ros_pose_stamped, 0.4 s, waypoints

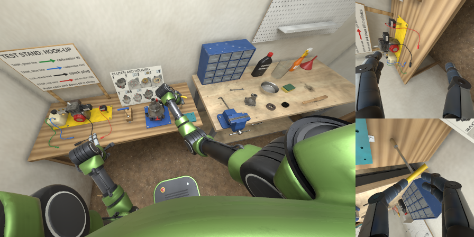R 702 -159 1016, 65 -40 -65, 75 48 45, 28, tips 0 -23 146, 12 22 147, -12 22 147. L 425 386 1017, 69 33 -65, -58 -28 -76, 126, tips 0 75 145, 12 -74 147, -12 -74 147. Base. Head -12 58. Camera 101 -13 1704, 52 -11 -85, -21 -98 0
right_pose: {position: {x: 0.7022, y: -0.1590, z: 1.0165}, orientation: {x: 0.507, y: 0.753, z: 0.018, w: 0.419}}
right_gripper: {position: 0.0278}
right_thumb: {thumb_x: 0.0000, thumb_y: -0.0230, thumb_z: 0.1457}
right_index: {index_x: 0.0115, index_y: 0.0216, index_z: 0.1468}
right_middle: {middle_x: -0.0115, middle_y: 0.0222, middle_z: 0.1465}
left_pose: {position: {x: 0.4255, y: 0.3856, z: 1.0172}, orientation: {x: -0.768, y: 0.483, z: -0.225, w: 0.356}}
left_gripper: {position: 0.1261}
left_thumb: {thumb_x: 0.0000, thumb_y: 0.0752, thumb_z: 0.1454}
left_index: {index_x: 0.0115, index_y: -0.0741, index_z: 0.1465}
left_middle: {middle_x: -0.0115, middle_y: -0.0741, middle_z: 0.1465}
base: {forward: 0.0000, left: 0.0000, turn_left: 0.000}
head: {pan: -0.208, tilt: 1.014}

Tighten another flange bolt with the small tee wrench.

right_pose: {position: {x: 0.7081, y: -0.1513, z: 1.0194}, orientation: {x: 0.759, y: 0.513, z: 0.161, w: 0.369}}
right_gripper: {position: 0.0282}
right_thumb: {thumb_x: 0.0000, thumb_y: -0.0233, thumb_z: 0.1458}
right_index: {index_x: 0.0115, index_y: 0.0223, index_z: 0.1473}
right_middle: {middle_x: -0.0115, middle_y: 0.0223, middle_z: 0.1470}
left_pose: {position: {x: 0.4255, y: 0.3855, z: 1.0172}, orientation: {x: -0.768, y: 0.483, z: -0.225, w: 0.355}}
base: {forward: 0.0000, left: -0.0001, turn_left: 0.000}
